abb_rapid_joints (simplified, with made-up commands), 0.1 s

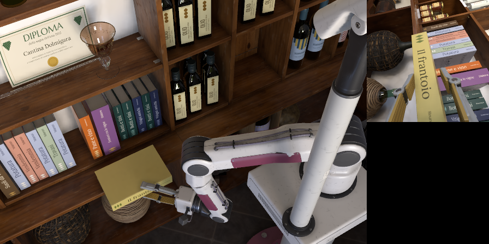R joints -59 98 101 15 -108 95, 382 461 25, 72 70 0, 0 0 100, 57. Camera -396 654 1396, 57 -26 -78, -48 -88 -5
MoveAbsJ [-58.5,97.7,100.9,15.1,-108.0,94.6], v10, fine, tool0;
g_MoveTo 56.6;

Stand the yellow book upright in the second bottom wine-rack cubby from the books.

MoveAbsJ [-56.4,97.4,100.2,14.9,-107.0,94.3], v100, fine, tool0;
g_MoveTo 56.4;
